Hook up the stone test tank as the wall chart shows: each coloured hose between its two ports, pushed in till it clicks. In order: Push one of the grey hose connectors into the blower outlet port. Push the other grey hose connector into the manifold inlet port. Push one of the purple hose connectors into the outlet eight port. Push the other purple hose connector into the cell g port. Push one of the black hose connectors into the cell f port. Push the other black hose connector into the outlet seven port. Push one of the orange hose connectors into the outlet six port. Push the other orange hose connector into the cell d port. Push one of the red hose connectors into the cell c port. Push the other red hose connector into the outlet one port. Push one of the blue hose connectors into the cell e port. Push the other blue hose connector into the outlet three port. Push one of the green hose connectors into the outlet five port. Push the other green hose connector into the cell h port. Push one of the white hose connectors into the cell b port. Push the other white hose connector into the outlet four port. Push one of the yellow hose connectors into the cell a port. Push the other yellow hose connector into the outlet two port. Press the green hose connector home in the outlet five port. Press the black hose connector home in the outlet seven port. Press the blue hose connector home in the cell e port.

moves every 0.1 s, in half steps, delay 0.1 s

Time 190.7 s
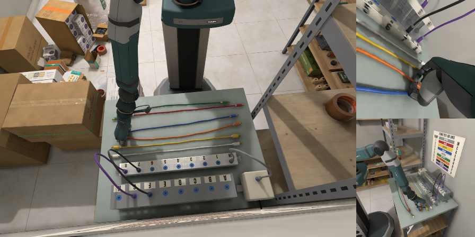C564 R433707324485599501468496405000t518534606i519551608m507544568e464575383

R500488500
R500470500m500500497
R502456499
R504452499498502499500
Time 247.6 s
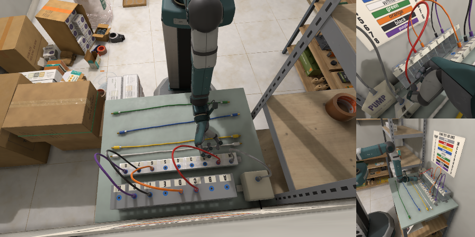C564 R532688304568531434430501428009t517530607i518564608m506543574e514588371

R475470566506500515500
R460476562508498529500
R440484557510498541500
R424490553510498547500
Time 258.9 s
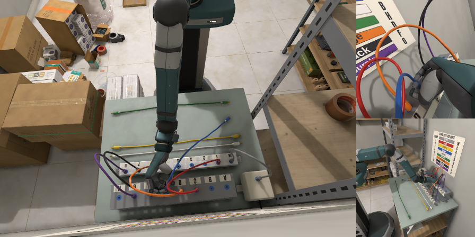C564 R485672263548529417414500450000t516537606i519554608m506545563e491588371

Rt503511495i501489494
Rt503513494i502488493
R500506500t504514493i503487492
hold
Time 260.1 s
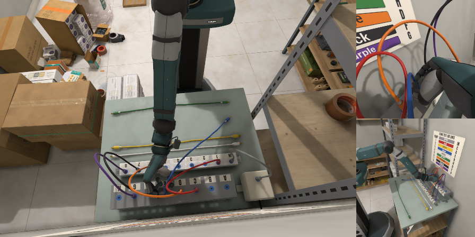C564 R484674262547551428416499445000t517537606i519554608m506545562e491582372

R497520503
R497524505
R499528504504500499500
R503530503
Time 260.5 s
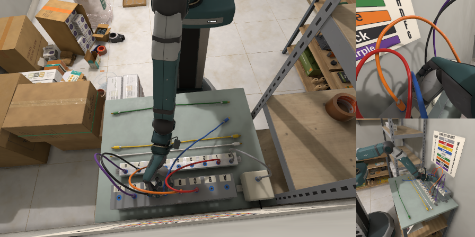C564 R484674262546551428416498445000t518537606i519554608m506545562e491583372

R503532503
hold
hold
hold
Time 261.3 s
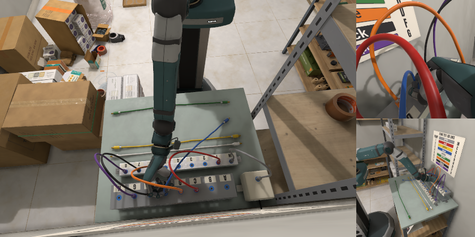C564 R484675262546551428416499445000t518537606i519554608m506545562e491584372

hold
hold
R501516502
R500512500
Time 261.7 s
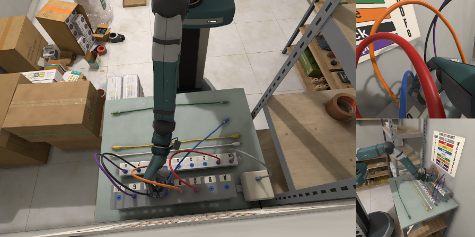C564 R484675262546552428416499445000t518537606i519554608m506545562e491584372

R500514500
R500520500
R501524502
R501526502
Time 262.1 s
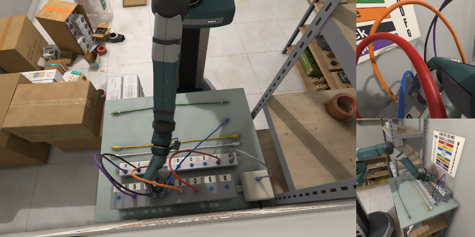C564 R484675262546552428416499445000t518537606i519553608m506545562e491584372

hold
hold
R501526502
hold
hold
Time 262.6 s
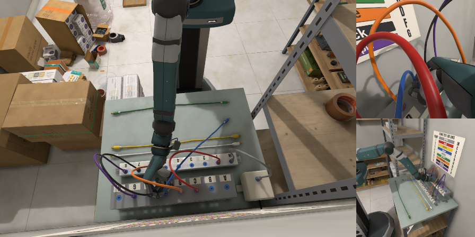C564 R484675262546551428416498445000t519537606i519553608m506545562e491584372

R501518504t500513494i502490493m500500501
R502512506t500506497i501497496m500501503
R501504504t499498500i499506499m500501507
R501498502t498495501i498509500m500498510
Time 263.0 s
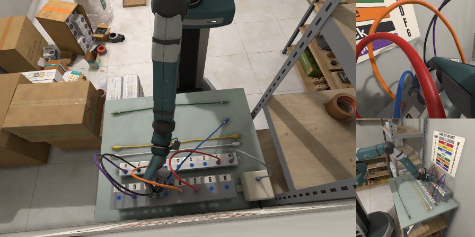C564 R484676262546552428416499445000t519537606i519555608m506546564e491583372

R502498501t498494501i498508500m500497506
R504498501t499495501i499508501m500499504
R502498501m500500502
Rt500499500i499505501
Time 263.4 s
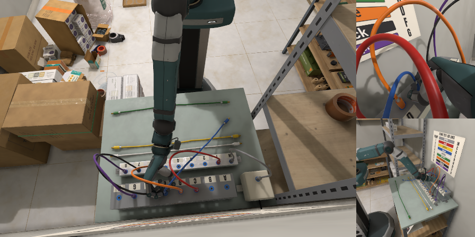C564 R484675262547552429416500445007t517531607i518562607m506543573e491582372

Rt500501500
hold
R498498501
Ri499502500
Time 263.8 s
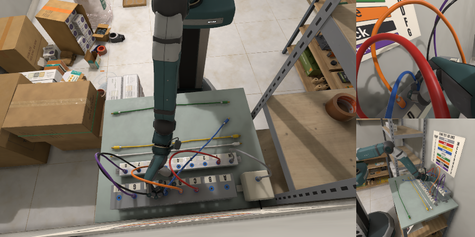C564 R485675262547552429416500445008t517531607i518564608m506543574e491582372

hold
R495496506t500497500i499505500
R487488518498502501500
R484478532i499505500
R493462542
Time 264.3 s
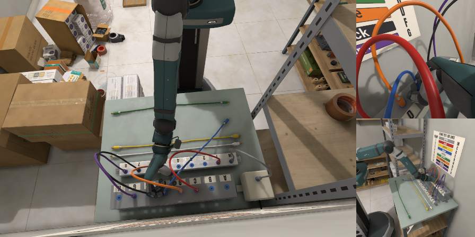C564 R485675264547552429416500445010t517529607i517565608m506543574e491581372

R506456548
R516466556502498499500i500498500
R518478568i500497500
R514486575504500499500i500497500
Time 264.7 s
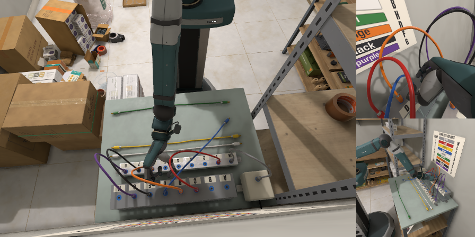C564 R485667274546552428416500446013t517528607i517569608m506543574e491569377

R511492580504500499500i500498500
R511494580504500499500
R511494582
R513496582504500499500
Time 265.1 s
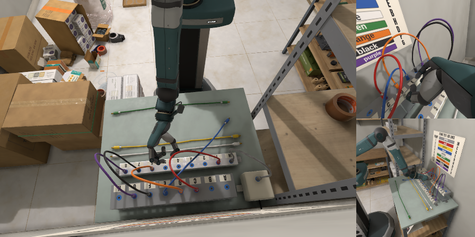C564 R487665290546554429416501446012t517528607i517566608m506543574e492559382

R518498582505498503500
R525500586510490514500
R537504591516482525500
R551510589518472532500
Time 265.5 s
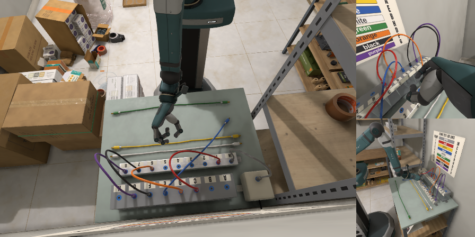C564 R490665308546558433417500444011t517528607i517566608m506543574e493552387

R563514580519464538500
R574516562519460538500
R579518548517456537500
R577518534517456537500
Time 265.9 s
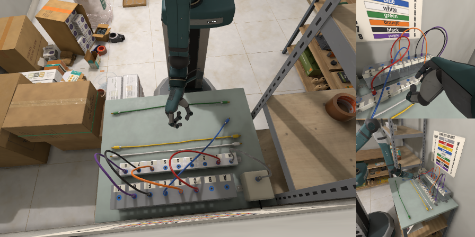C564 R502668326542578453434490425011t517528607i517566608m506543574e498546392

R572516527514454535500
R573514522513454536500
R577516521512452534500
R581518520511452532500
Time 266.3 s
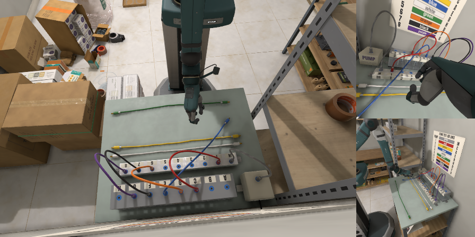C564 R518673334529593476471485406011t517528607i517566608m506543574e508543394

R580518518511452530500
R574520518509452531500
R567522516507452531500
R561528516506454529500
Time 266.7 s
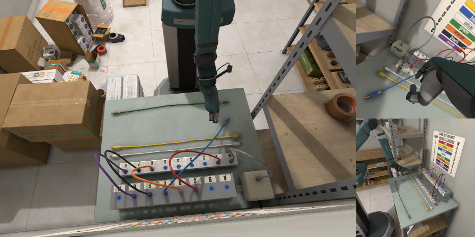C564 R532676337514598489504489401011t517528607i517566608m506543574e515544395

R554536513505460524500
R547550511504474513500
R538566510501486504500
R524576505
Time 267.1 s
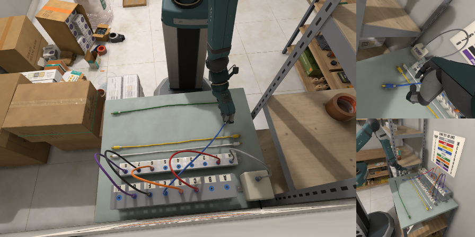C564 R542685340499600495533496406011t517528607i517566608m506543574e522548392

R511568503
R503540503
hold
R501500502500500500500
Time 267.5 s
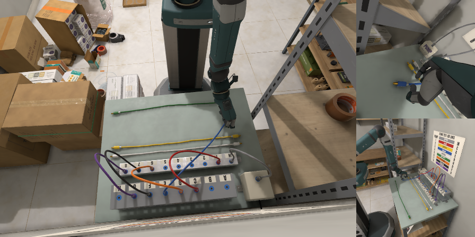C564 R545698341499600495535496407011t517528607i517566608m506543574e526560385

hold
hold
R502516499500498500500
R504534501
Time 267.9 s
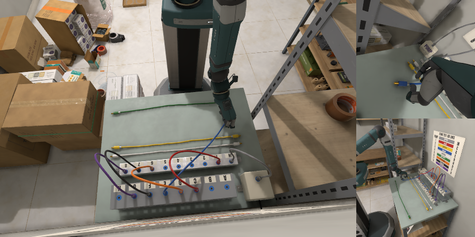C564 R545698341499600495536496407011t517528607i517566608m506543574e526560385

R504540501500498500500
R502534499
R500520500
hold
